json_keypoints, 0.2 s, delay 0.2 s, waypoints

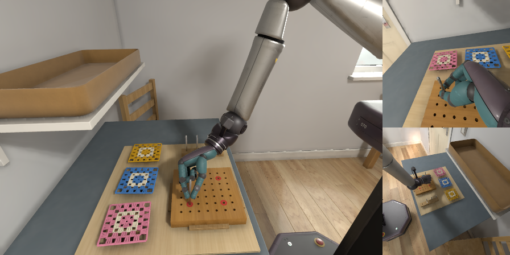R 585 7 870, 12 75 -66, 99 -16 0, 0, tips 15 38 124, 17 53 126, 7 45 62, -10 43 55, -22 42 51. Base. Camera 591 362 1263, -3 -87 -49, -100 4 -1
{"arm": {"points": [571.2, -82.8, 948.4, 575.5, 8.1, 869.6, 595.3, 5.0, 869.7], "thumb": [15.2, 37.9, 124.3], "index": [16.8, 53.4, 125.6], "middle": [6.7, 45.1, 62.5], "ring": [-10.1, 43.3, 55.5], "little": [-22.0, 41.8, 50.8]}, "base": [0.0, 0.0, 0.000]}

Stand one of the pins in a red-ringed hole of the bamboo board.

{"arm": {"points": [571.2, -82.8, 944.4, 575.5, 8.1, 865.6, 595.3, 5.0, 865.7], "thumb": [16.8, 46.7, 121.5], "index": [18.1, 44.3, 122.3], "middle": [6.7, 45.1, 62.4], "ring": [-10.4, 42.8, 55.6], "little": [-21.3, 40.9, 51.5]}, "base": [0.0, -0.2, 0.000]}
